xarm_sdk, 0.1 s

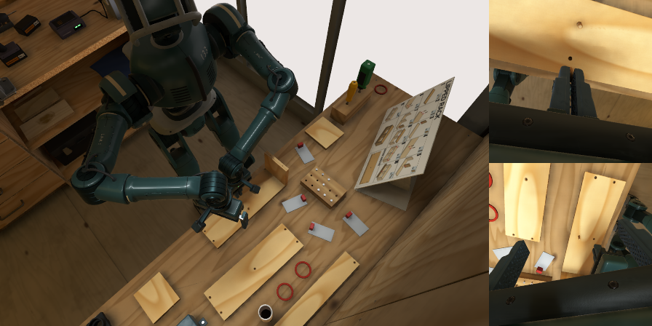R 507 -223 257, 1 0 -100, -91 -41 -1, 110. L 407 -106 78, 1 0 -100, 0 -100 0, 4. Base. Camera 823 -349 1147, -40 28 -87, 68 72 -8
right.set_servo_cartesian([507.2, -223.1, 257.0, -179.5, -0.1, -65.5])
right.set_gripper_position(850)
left.set_servo_cartesian([407.4, -106.5, 78.3, -179.9, -0.4, 0.3])
left.set_gripper_position(32)
base.move(0.0, 0.0, 0.0)

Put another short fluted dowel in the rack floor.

right.set_servo_cartesian([507.4, -223.4, 257.2, -179.5, -0.1, -65.5])
left.set_servo_cartesian([407.7, -105.5, 68.3, -179.9, -0.4, 0.3])
left.set_gripper_position(1)
base.move(0.1, 0.0, 0.0)
